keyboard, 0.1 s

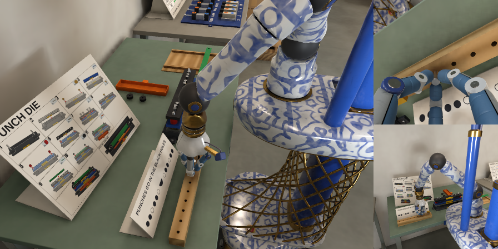R 17 646 538, 0 100 0, -95 0 -32, 9, tips 0 -12 148, 10 6 148, -11 7 148. Base. Camera 1530, 0 66 75, 100 0 0

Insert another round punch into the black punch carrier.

> r2 x9 thumb 0 5 -3 index -5 -3 -4 middle 6 -4 -4
